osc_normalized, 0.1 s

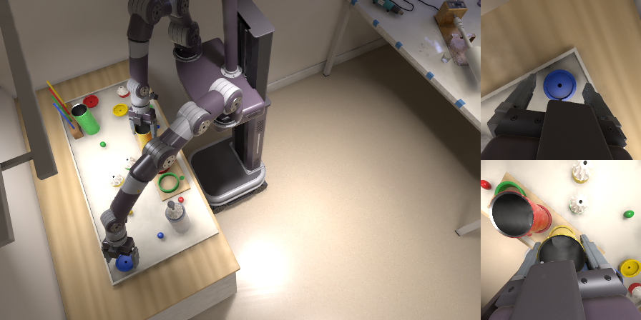R 374 47 958, 23 21 -95, 75 -67 3, 75. L 640 474 857, 25 33 -91, 78 -62 0, 94. Base. Camera 362 883 2101, -22 -42 -88, -89 46 0

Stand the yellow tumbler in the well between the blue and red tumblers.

[0.001, -0.003, -0.040, 0.000, 0.000, 0.000, -0.37, 0.003, -0.001, -0.040, 0.000, 0.000, 0.000, -1.00, 0.000, 0.000, 0.000]
